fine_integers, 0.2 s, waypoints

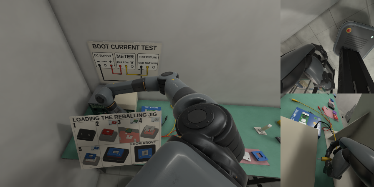R 456 -221 842, 12 0 -99, -96 -27 -11, 0, tips 16 35 107, 25 56 108, 6 45 64, -14 42 57. L 102 225 724, -66 -64 -39, 0 -52 85, 29, tips 17 -15 108, 27 -77 109, 6 -44 75, -13 -40 67. Base. Head -43 45. Camera 110 -56 1446, 52 -49 -70, -68 -73 0
45560,-22066,84182,-24514,18496,-1490,0,1650,3508,10708,2477,5602,10839,560,4489,6389,-1352,4243,5669,10195,22515,72415,20141,-4181,-7533,2862,1739,-1522,10833,2673,-7702,10940,560,-4364,7489,-1312,-4043,6658,0,0,0,-7491,7773

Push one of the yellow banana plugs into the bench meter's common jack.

45927,-22407,83182,-25894,18648,-2993,30,1784,4159,10409,2379,4925,10445,560,4491,6380,-1341,4247,5661,10140,22499,72389,20262,-4105,-7403,2895,1751,-1584,10840,2672,-7729,10919,560,-4374,7491,-1311,-4031,6664,6,-2,0,-7472,7771
